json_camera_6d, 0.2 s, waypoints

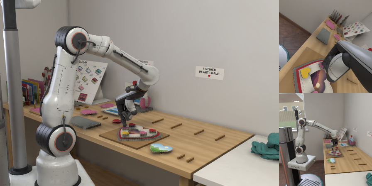R -71 148 1561, -3 97 23, -69 -18 70, 0, tips 29 62 114, 25 65 176, 9 62 105, -14 57 94, -31 55 85. Base. Camera 1310, 1 -98 -21
{"arm": {"position": [-0.071, 0.148, 1.561], "rotation": [-0.719, 0.140, -0.681, -0.695, -0.181, 0.696], "gripper": 0.000, "thumb": [0.029, 0.062, 0.114], "index": [0.025, 0.065, 0.176], "middle": [0.009, 0.062, 0.105], "ring": [-0.014, 0.057, 0.094], "little": [-0.031, 0.055, 0.085]}, "base": [0.000, 0.000, 0.000]}

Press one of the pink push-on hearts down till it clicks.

{"arm": {"position": [-0.070, 0.138, 1.549], "rotation": [-0.716, 0.142, -0.683, -0.697, -0.174, 0.695], "gripper": 0.000, "thumb": [0.030, 0.063, 0.114], "index": [0.024, 0.071, 0.178], "middle": [0.009, 0.062, 0.106], "ring": [-0.014, 0.057, 0.094], "little": [-0.032, 0.055, 0.085]}, "base": [0.000, 0.000, 0.000]}
